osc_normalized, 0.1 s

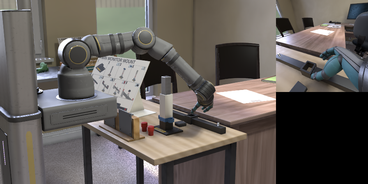R 612 -55 68, -3 70 -72, 100 3 -2, 57, tips 13 4 105, 20 74 106, 5 75 105. Base. Camera -488 -1258 514, 53 82 -22, 84 -55 -2

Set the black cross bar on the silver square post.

[0.000, 0.000, 0.000, 0.000, 0.000, 0.000, -0.43, 0.000, 0.000, 0.000, 0.000, 0.000, 0.000, 0.000, 0.000, 0.000, 0.000, 0.000, 0.000]
